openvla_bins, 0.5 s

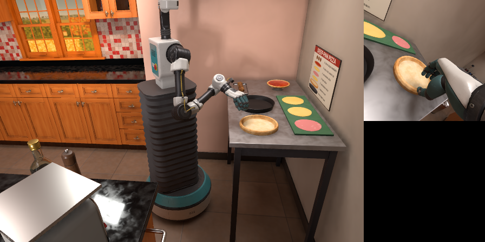R 366 -78 1524, 33 93 18, 62 -7 -78, 35, tips 15 22 124, 21 72 125, 4 72 125, -12 73 122, -27 75 109. Base. Camera 740, -5 -89 -46

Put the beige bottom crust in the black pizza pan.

135 168 145 137 122 135 94 128 128 128 128 128 128 128 128 128 128 128 128 128 128 128 128 128 128
